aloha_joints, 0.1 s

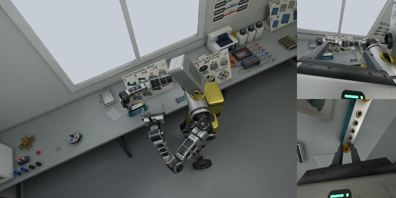R joints 57 20 -41 60 -136 101 156, 568 -218 101, 0 0 -100, -72 70 0, 23. L joints 71 38 -15 109 -56 82 -11, 345 98 559, -5 -97 -25, -100 5 3, 110. Torso joints 457. Base. Camera 307 735 1629, 4 -55 -83, -98 15 -15
[1.244, 0.662, -0.264, 1.895, -0.978, 1.426, -0.195, 1.00, 0.997, 0.343, -0.712, 1.044, -2.367, 1.759, 2.718, 0.21, 0.457, 0.000, 0.000, 0.000]

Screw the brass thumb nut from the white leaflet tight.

[1.244, 0.662, -0.263, 1.896, -0.978, 1.426, -0.195, 1.00, 0.996, 0.343, -0.710, 1.046, -2.369, 1.761, 2.736, 0.35, 0.457, 0.000, 0.000, 0.000]
